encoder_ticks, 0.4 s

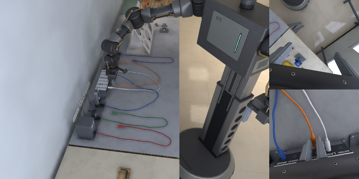R joints 70 42 -97 65 -65 -6 151, 552 -416 909, 0 0 -100, 60 80 0, 11. L joints -18 134 21 114 -68 36 136, 416 453 1332, 0 0 -100, 0 100 0, 110. Torso joints 919. Camera 993 658 1956, -35 -63 -69, -87 48 0
2839,2521,944,2793,1310,1985,3764,11,1848,3571,2291,3345,1270,2460,3600,110,919

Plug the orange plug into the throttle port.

2843,2508,940,2752,1311,2001,3739,0,1848,3571,2290,3344,1270,2460,3599,110,919
